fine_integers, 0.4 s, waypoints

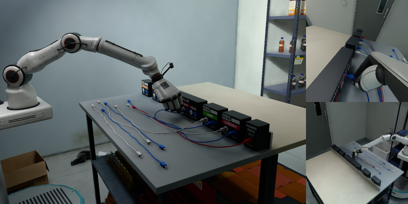R 700 -589 42, 37 -6 -93, -26 -96 -4, 0, tips 20 56 176, 23 78 179, 9 62 97, -14 57 87, -30 57 79. Base. Camera -208 -1604 492, 56 78 -28, 80 -60 -4
69981,-58904,4166,30434,-4170,6045,0,2018,5603,17622,2288,7770,17901,914,6162,9673,-1395,5697,8673,-2969,5655,7850,0,0,0

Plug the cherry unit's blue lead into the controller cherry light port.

71092,-58801,4725,30420,-4075,6114,0,2299,7401,17004,2689,5674,17104,917,6233,9056,-1387,5833,8175,-2988,5826,7364,-9,1,-3
